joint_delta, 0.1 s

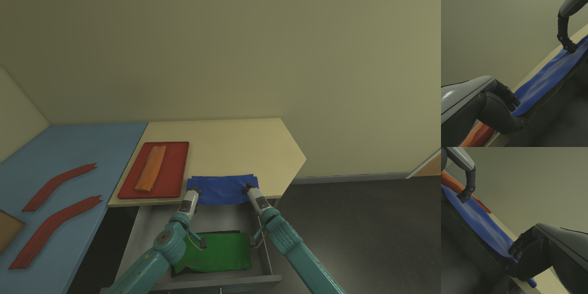R joints 4 16 -27 99 -21 -19 35, 505 -107 804, 57 18 -80, 76 24 60, 18, tips 16 31 124, 21 64 125, 4 65 125. L joints 5 15 -37 100 -49 -34 65, 496 95 804, 59 -8 -80, -79 11 -60, 23, tips 15 -28 124, 21 -65 126, 4 -66 126. Torso joints 324. Base. Head 0 41. Camera 146 0 1388, 75 0 -66, 0 -100 0

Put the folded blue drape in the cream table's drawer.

R552549442531567385506482t501516495i499488496m500494498 L541523471528638421418480t501484495i499512496m500506497 B500500500
